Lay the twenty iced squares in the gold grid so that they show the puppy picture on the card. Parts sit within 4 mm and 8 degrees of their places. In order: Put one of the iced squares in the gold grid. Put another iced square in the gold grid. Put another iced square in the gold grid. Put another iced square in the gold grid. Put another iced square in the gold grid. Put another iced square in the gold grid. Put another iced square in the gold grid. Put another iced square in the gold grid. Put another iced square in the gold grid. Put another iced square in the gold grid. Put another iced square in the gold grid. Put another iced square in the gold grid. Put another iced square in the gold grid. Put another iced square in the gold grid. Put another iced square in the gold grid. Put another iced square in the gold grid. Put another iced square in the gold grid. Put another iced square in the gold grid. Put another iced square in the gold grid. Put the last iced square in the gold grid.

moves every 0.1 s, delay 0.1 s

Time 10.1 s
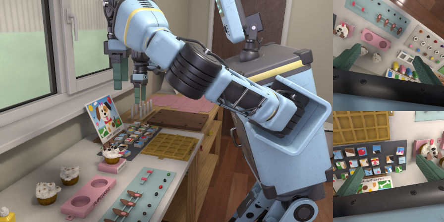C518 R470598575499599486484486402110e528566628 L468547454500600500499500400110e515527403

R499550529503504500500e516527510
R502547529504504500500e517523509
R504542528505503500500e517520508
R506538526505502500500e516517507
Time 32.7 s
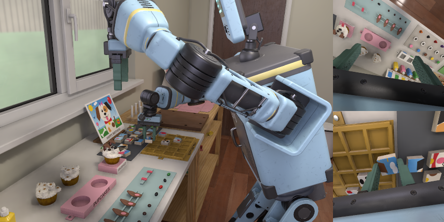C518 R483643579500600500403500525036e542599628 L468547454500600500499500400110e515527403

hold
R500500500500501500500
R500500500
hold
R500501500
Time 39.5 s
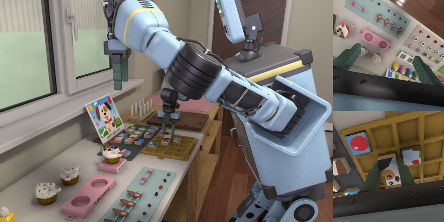C518 R505647599501600500595500470036e564577645 L468547454500600500499500400110e515527403

R500511500
R500507499
R500503500500500500504
R500501500
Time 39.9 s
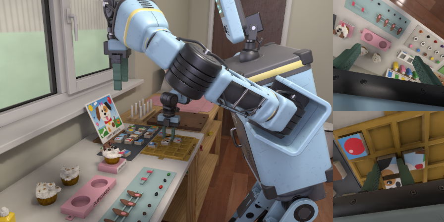C518 R504650599500600500595500469040e563578645 L468547454500600500499500400110e515527403

R500499500
R500490500
R498482501
R491482504
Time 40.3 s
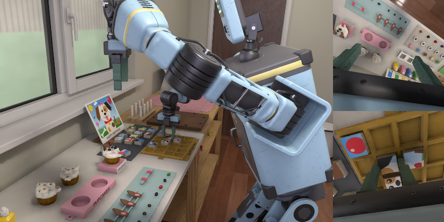C518 R504646600500600500595500469040e564577645 L468547454500600500499500400110e515527403

R482487509500501500506
R470494514
R461498518500501500500e479507493
R459502519500502500500
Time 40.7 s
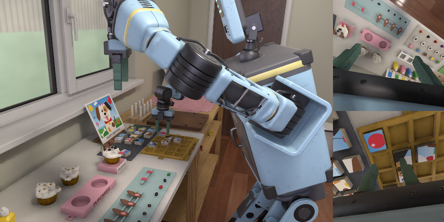C518 R492643605500600500595499468046e558579643 L468547454500600500499500400110e515527403

R460502519
R468503515
R476502511501501501500
R488502506
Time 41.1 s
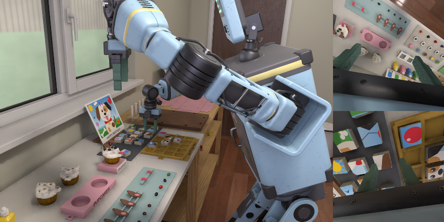C518 R478644611500600500594500466046e549582639 L468547454500600500499500400110e515527403

hold
hold
R500500500500500500500
hold
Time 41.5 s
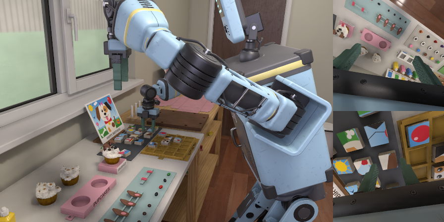C518 R477644612500600500594500466046e548583639 L468547454500600500499500400110e515527403

hold
R500510499
R500519499500500500497
R501517500
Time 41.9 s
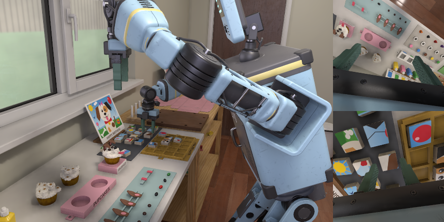C518 R477648611500600500594500466043e548584638 L468547453500600500499500400110e515527403

R500508500500500500497
hold
R500500500500500500497
R500500500
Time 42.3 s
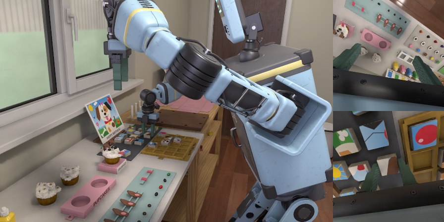C518 R477650611500600500594500466038e548585638 L468547453500600500499500400110e515527403

R500500500500500500497
hold
R500498500
R500489500
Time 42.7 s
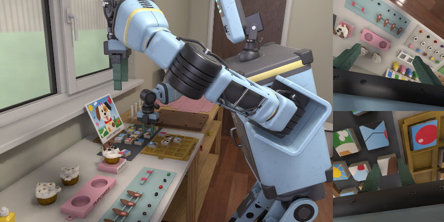C518 R477650611500600500594500466036e548585638 L468547454500600500499500400110e515527403

R501480499500502500500
R505481491500511500500
R509487482500522500500
R514493473500532500500
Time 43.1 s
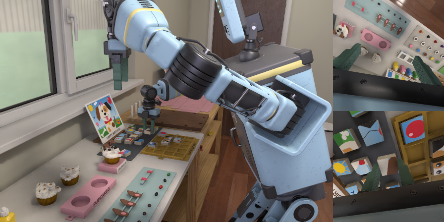C518 R479642607500600500587500451036e549583639 L468547454500600500499500400110e515527403

R517498467500539500500e501501501
R518500464500543501500
R519499464500544501500
R519500464499544500500
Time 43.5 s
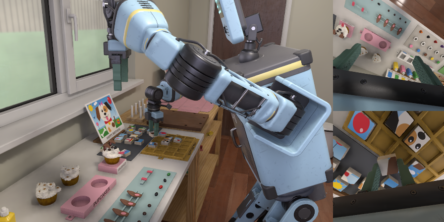C518 R487642593499600500543501410036e549585638 L468547454500600500499500400110e515528403

R518502465499544500500
R518503465499543500500
R515503470500536500500
R512503476500528500500
